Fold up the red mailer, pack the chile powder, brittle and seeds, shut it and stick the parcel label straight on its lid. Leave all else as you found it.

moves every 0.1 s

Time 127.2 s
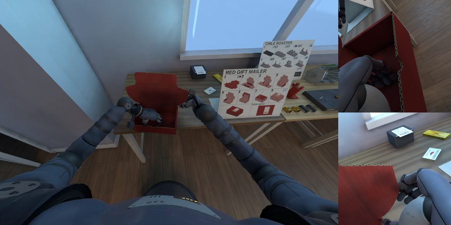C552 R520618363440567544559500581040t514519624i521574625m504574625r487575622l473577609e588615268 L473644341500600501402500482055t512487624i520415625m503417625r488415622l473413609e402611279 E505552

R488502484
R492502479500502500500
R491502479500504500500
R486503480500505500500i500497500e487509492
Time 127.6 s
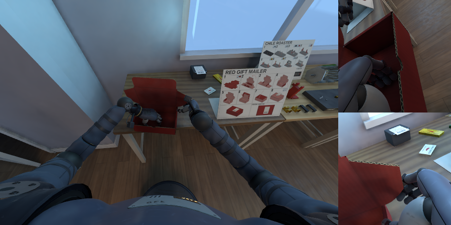C552 R515618354442567547563500577043t514519624i521580626m504574625r487575622l473577609e584619264 L473644341500600501402500482055t512487624i520416625m503417625r488415622l473413609e402611279 E505552

R481503483499506500500i499494499e481509496
R476501490499508500500e471509501
R472499496500509500500i500491499
R472498503500508500500i500491499
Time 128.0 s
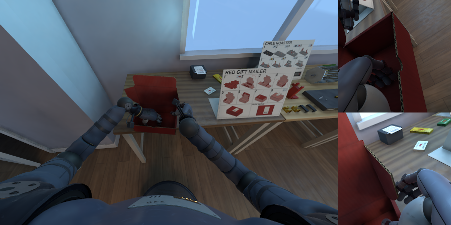C552 R507618350449567554572500569042t514519624i520577625m504574625r487575622l473577609e573623264 L473645341500600501402500482055t512487624i520416625m503417625r488415622l473413609e402611279 E505552

R474497508500506500500i501491499
R476497514500505500500
R479498518500504500500
R482500521i501495500e482493517
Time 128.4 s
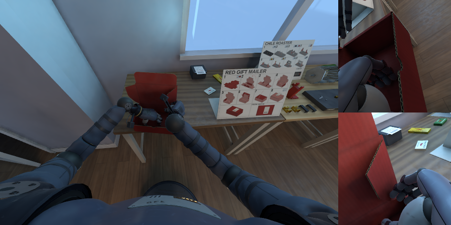C552 R498617356453567558578500563038t514519624i521570624m504574625r487575622l473577609e560623269 L473645342500600501402500482055t512487624i520416625m503417625r488415622l473413609e402611279 E505552

R487502523500501499500i501498500e488492517
R492503522i500501501
R495504519i500503501
R497504515i500504501
